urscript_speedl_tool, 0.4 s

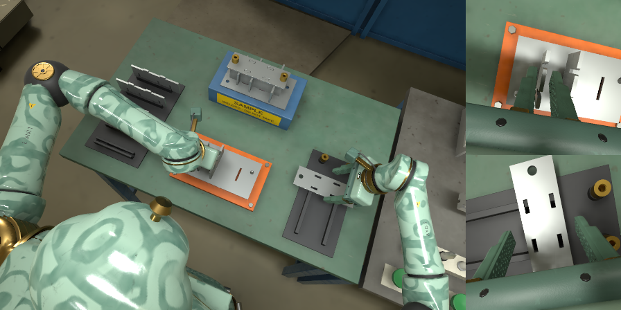R 312 804 246, -39 91 16, 39 0 92, 76. L -37 775 323, 16 91 38, 92 0 -39, 17. Base. Camera 859, 5 92 38, 100 -5 0

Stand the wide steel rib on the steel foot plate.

speedl(in_tool([0.000, 0.000, 0.000, 0.00, 0.00, 0.00]), a=5) # right
rq_move(79) # right
speedl(in_tool([0.049, -0.068, -0.067, -0.19, 0.00, 0.42]), a=5) # left
rq_move(215) # left
set_base([0.000, 0.000, 0.000])
